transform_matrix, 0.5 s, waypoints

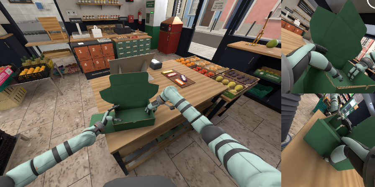R 504 -99 877, -1 7 -100, -12 99 7, 5, tips 13 31 104, 17 48 104, 4 49 104. L 479 103 935, 24 -97 -10, -95 -21 -21, 81, tips 16 11 102, 18 -89 104, 3 -90 105. Base. Camera 117 -3 1418, 74 -5 -67, -6 -100 1
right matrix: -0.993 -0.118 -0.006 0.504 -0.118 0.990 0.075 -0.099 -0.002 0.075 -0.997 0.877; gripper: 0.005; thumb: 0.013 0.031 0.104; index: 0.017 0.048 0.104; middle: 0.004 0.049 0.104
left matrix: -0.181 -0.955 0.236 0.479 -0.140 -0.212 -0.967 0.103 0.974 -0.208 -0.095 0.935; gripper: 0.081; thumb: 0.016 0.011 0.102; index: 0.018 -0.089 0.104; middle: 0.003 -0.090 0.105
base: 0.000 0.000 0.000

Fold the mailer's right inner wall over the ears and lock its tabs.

right matrix: -0.993 -0.119 -0.013 0.506 -0.119 0.989 0.088 -0.100 0.002 0.089 -0.996 0.883; gripper: 0.000; thumb: 0.014 0.045 0.098; index: 0.017 0.041 0.101; middle: 0.004 0.045 0.103
left matrix: -0.175 -0.954 0.242 0.480 -0.123 -0.223 -0.967 0.100 0.977 -0.199 -0.078 0.927; thumb: 0.010 0.013 0.101; middle: 0.000 -0.088 0.105
